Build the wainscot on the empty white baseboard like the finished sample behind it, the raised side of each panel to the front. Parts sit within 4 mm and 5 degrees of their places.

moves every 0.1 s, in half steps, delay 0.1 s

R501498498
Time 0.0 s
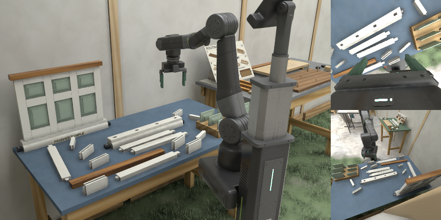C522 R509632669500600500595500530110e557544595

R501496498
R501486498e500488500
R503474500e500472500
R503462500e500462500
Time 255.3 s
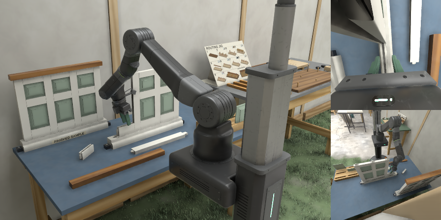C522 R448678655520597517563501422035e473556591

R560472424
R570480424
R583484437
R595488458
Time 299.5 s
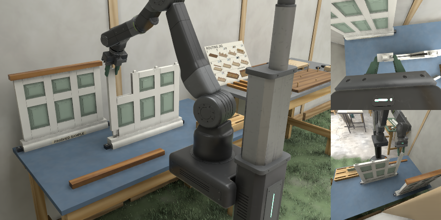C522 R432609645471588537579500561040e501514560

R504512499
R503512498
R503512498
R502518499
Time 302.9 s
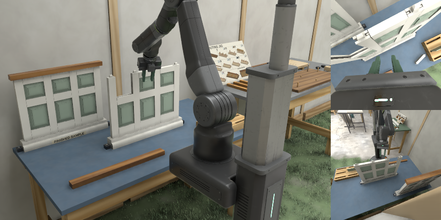C522 R479621658489592538597501526032e514512568

R596546534493538497500
R594546533493538500500
R593546531493536500500
R593546531493536500500
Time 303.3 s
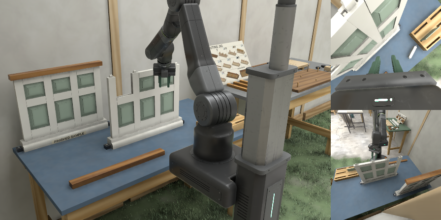C522 R500632666500594534600501497032e517516579

R592546532493538500500
R592546532493538500500
R592548532494536502500
R593550531494536502500
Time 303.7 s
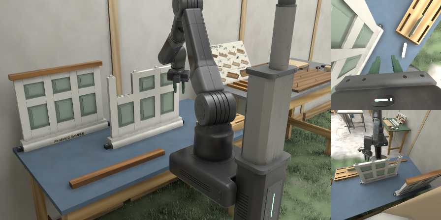C522 R521642674508596527595500469032e522523591

R592550532494536502500
R590548533497534502500
R591550531497532502500
R591550531495532503500
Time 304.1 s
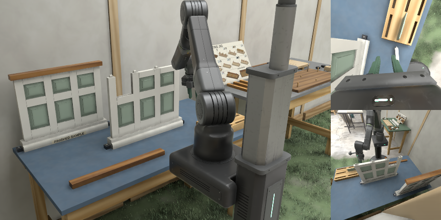C522 R541654682513597519583500444032e530533604

R589552532495530503500
R586552531498526504500
R579550528499522503500
R564542524498516501500
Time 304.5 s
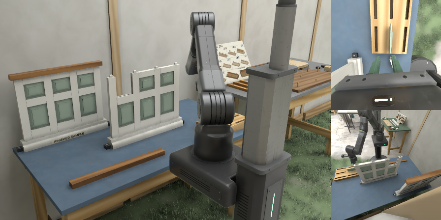C522 R561666689513598513568500427032e540546615

R547534516500508500500
R531526510500504500500
R518518505
R508508502
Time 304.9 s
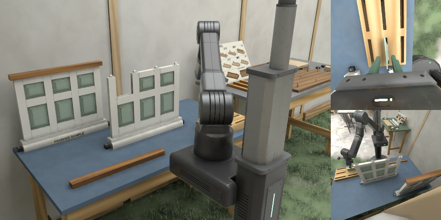C522 R572674694513599510562500422032e546555621

hold
hold
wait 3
R498498497
hold
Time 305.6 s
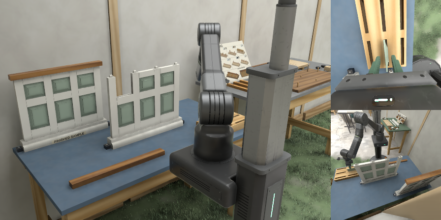C522 R574676694513599510562500422032e547556621

hold
hold
R499510496
R499524496
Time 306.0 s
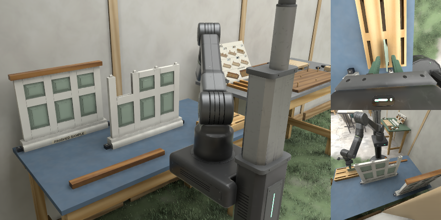C522 R573676694513599510562500422032e547556621

R499542496
R499554496
R498556497
R498548497
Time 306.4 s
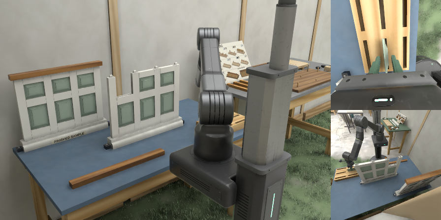C522 R573686694513599510562500422032e547562624

R499534496
R501520497
R501510497
hold
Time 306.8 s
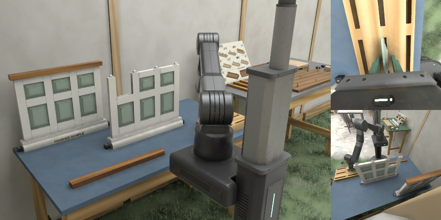C522 R573694693513599510562500422032e547568627

hold
R499496498502500499468
hold
hold
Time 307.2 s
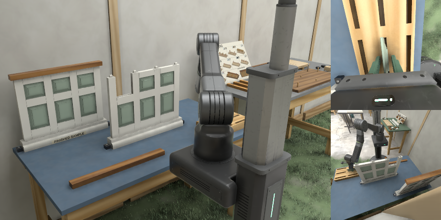C522 R573694693514598511562500422032e547568627

hold
hold
hold
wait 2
R501484497
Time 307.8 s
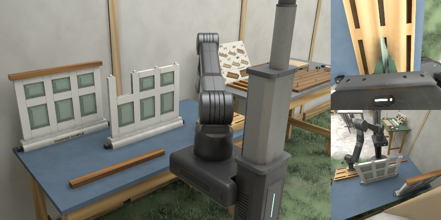C522 R573694693514598511562500422013e547568627

R501472497
R501464497
R499462498
R498452497
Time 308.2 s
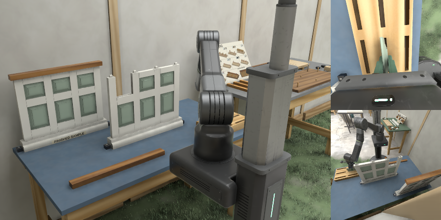C522 R573689693514598511562500422013e547564625

R493444493
R476430485
R454422475
R438422465
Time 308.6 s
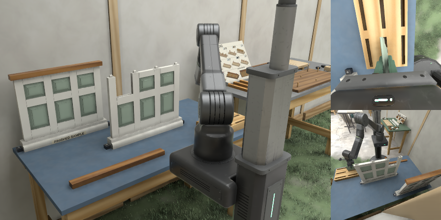C522 R571677692514598511562500422013e545555621

R429426459
R423428458
R420430457
R419434455
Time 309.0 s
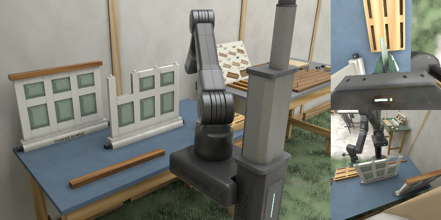C522 R556661684514598511562500422013e537540611

R418436454
R418438454
R417440455
R417440455
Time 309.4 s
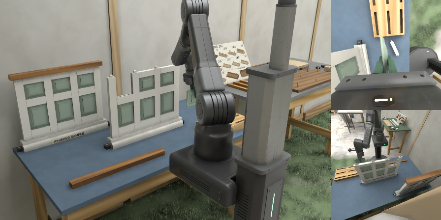C522 R538647675514598511562500422013e528528598

R415440453
R415442453
R415442453
R414442454
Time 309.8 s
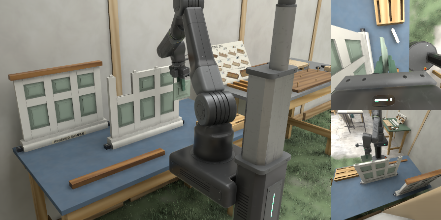C522 R519634665514598511562500422013e521520586

R414442454
R415444456
R414444459
R413442460
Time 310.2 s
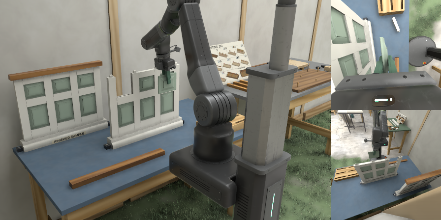C522 R500622655514598511562500422013e516514574

R411442461
R411444464
R410446467
R412448473
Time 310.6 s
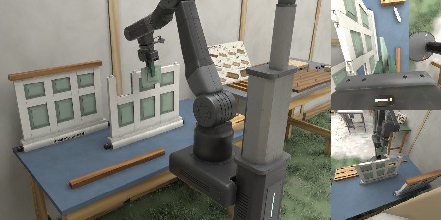C522 R480609647514598511562500422013e511512567

R414452480
R427462491501500502500
R442472503
R461484510
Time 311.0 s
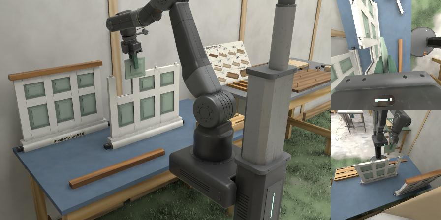C522 R461599643514598511562500422013e504514564

R478492510
R493496507
hold
R502498499
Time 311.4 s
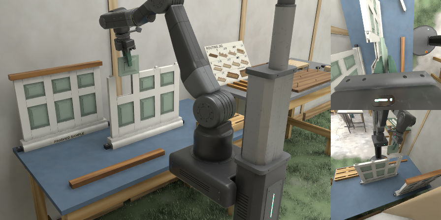C522 R455597645514598511562500422013e500516566

hold
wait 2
R504498499
hold
R503498501
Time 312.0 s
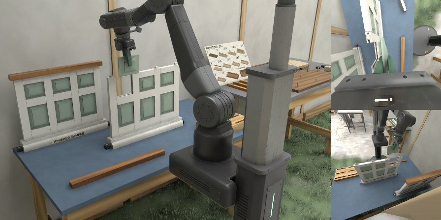C522 R455597645513598511562501422013e500516566

hold
hold
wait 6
R494498509
R483498521
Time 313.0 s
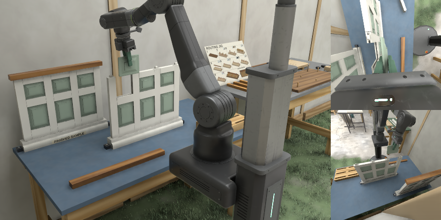C522 R455597645513598511562501422013e500516566

R474500532
R471502536
R475504531
R482502524
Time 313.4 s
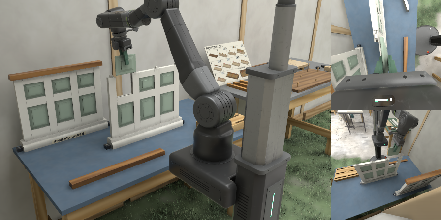C522 R450597652514598511562500422013e495522572

R488500515
R494500506
R498504501
R502508499
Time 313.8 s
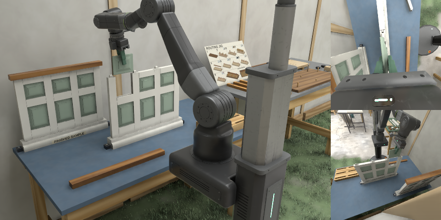C522 R446598656513598511562501422013e492525575

R502510499
R502510499
R502514499
R502518499
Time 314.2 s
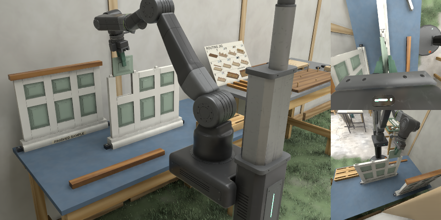C522 R446600656513598511562501422013e492526576

R502528499
R502538499
R502550499
R503560498
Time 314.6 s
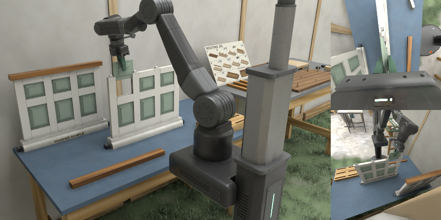C522 R446607656514598511562501422013e491527577

R502566499
R502562499
R502552499
R501540497
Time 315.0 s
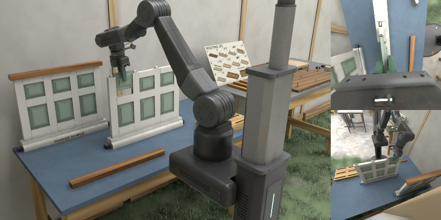C522 R446621656514598511562500422013e488530579

R503526498
R502516499
R502512499
R502510499
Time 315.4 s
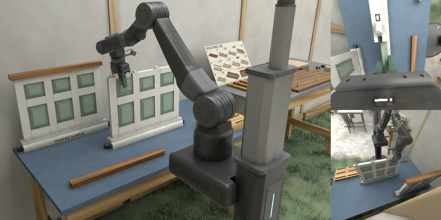C522 R446628656513598511562501422013e487532580

R502508499
R502506499
hold
hold
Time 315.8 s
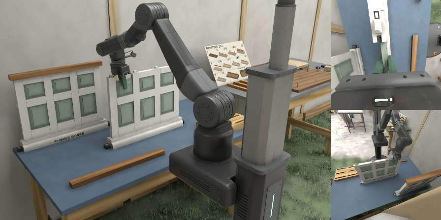C522 R446630656513598511562501422013e487533581

R502502499500500500516
hold
hold
hold
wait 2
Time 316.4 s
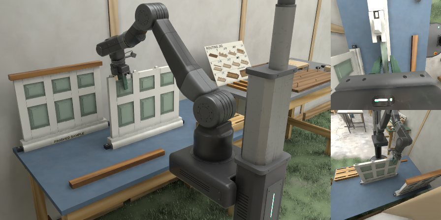C522 R446630656513598511562500422029e486533581

R502490496
R501476497
R502458499
R502440499
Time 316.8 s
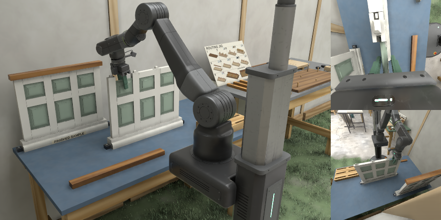C522 R446628656514598511562501422029e487532580

R507436493
R517446479
R530464463500498500500
R546482447498496501500
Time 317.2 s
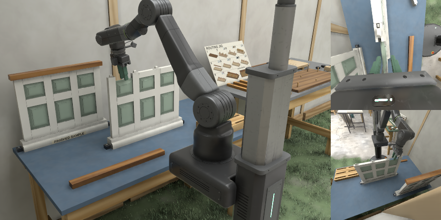C522 R448616654513598512562501422029e491527576

R560502450498496501507
R571524466498494501500
R581542484497492502500
R585554498497492502500
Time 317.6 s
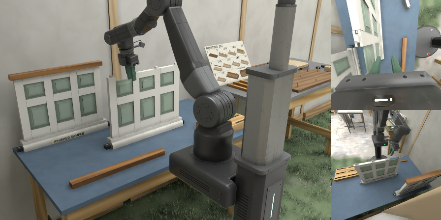C522 R460616645512599511565501424034e500518569

R588558506497492502500
R586560510498492504500
R585560515498490504500
R584562518497490502500
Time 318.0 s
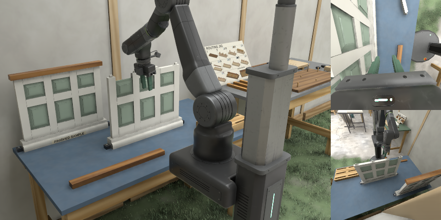C522 R479629646509599510570501428036e506517573

R583562519497490502500
R581562520495490503500
R582562522495490503500
R581562523497490502500
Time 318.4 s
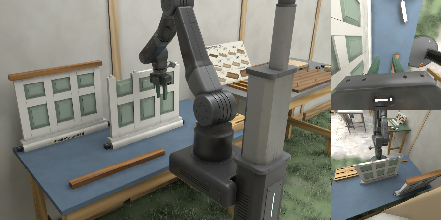C522 R497643650506600507575500434036e511520582

R579562521497490502500
R581564523497490502500
R579564524498490504500
R578564522497490502500
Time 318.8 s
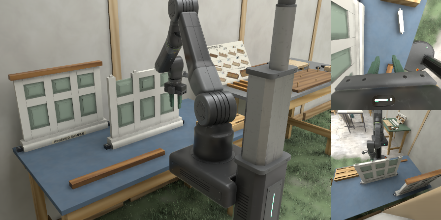C522 R515658656503600504580500440036e518528595

R579564521498490501500
R578564522498492501500
R575564522498494501500
R572564521498494501500
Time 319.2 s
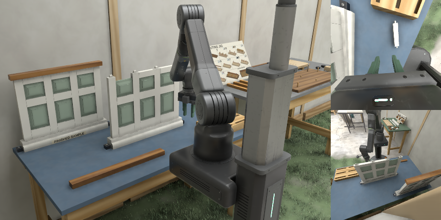C522 R532672661501600502584500446036e526538607

R562558516498494501500
R547546512
R532534508500498500500
R518526502
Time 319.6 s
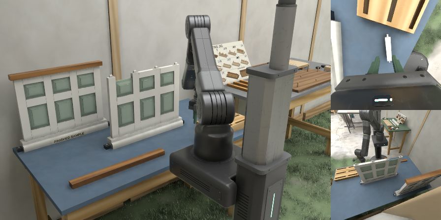C522 R546685665500600500586500449036e535549617

R508516502
hold
hold
hold
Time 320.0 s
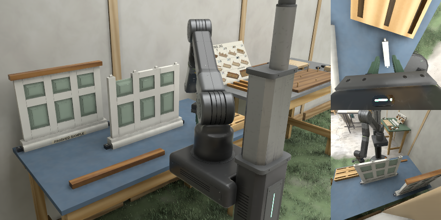C522 R549690666500600500587500450036e536552619

R501498497
hold
R498498497
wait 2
R501498497
hold
R501500497
R501508497
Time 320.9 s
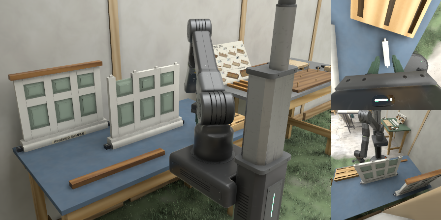C522 R549690666500600500587500450036e536552619

R501520497
R501536497
R499546496
R499546496
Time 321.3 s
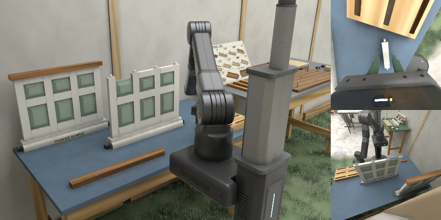C522 R549694666500600500587500450036e536556621

R499538498
R499528498
R499518496
R501508497
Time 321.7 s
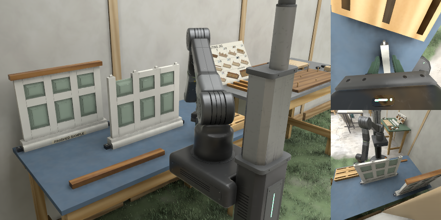C522 R549703666500600500587500450036e536563624

hold
hold
R499498498500500500465
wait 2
R501498497
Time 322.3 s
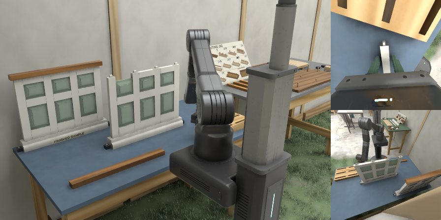C522 R549705666500600500587500450036e536564625

hold
hold
hold
hold
R499482498
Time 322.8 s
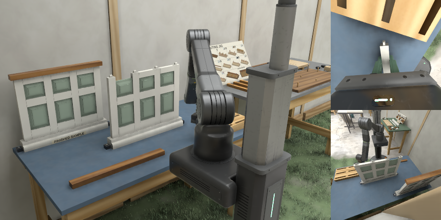C522 R549705666500600500587500450019e536564625

R495464496
R483446492500502500500
R471434489
R457422486502504499500
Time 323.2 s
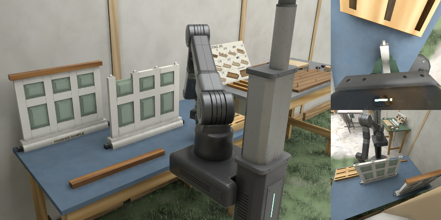C522 R546696665500600500586500449019e535558622

R443414480502508499500
R435412479502508499500
R432416478500508500500
R431418476500508500500
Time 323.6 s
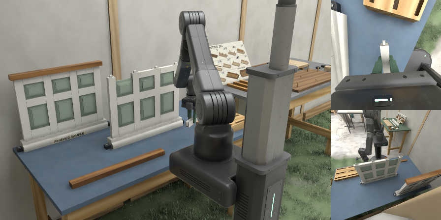C522 R533678661501600501583500445019e527543612

R428420476502510499500
R426420475502510499500
R426422475502510499500
R426424475502510499500
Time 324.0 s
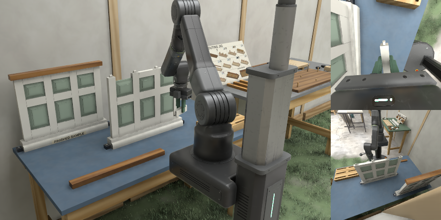C522 R517660656502600502579500439019e520531599

R426424475500510500500
R426424475500510500500
R424424477502510499500
R422424478502510499500
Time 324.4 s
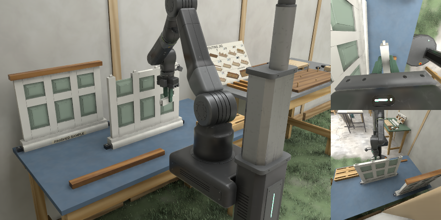C522 R501644651503600503574500433019e514522586

R422426478502510499500
R422426480502510499500
R421426483500510500500
R421428486500510500500
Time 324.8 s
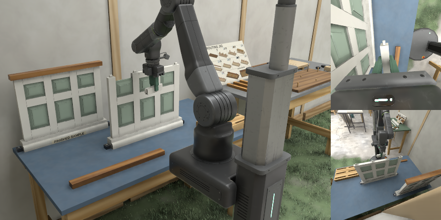C522 R483627647504600504569500427019e510516575

R420430489502508499500
R421434493502506499500
R424440498500506500500
R435454508501506502500
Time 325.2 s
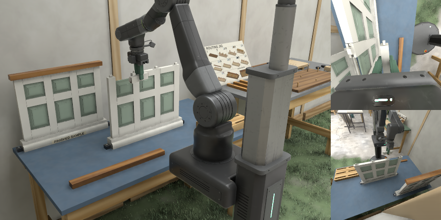C522 R465612645505600505564500423019e506516570

R450466515
R465480516
R480492513500500500500
R493496507
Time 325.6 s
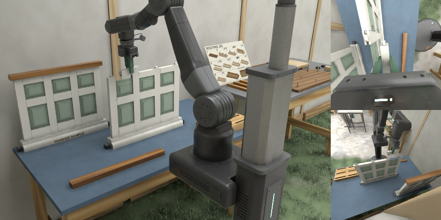C522 R455606648505600505562501422019e500519571

hold
R502498499
hold
R502500499
hold
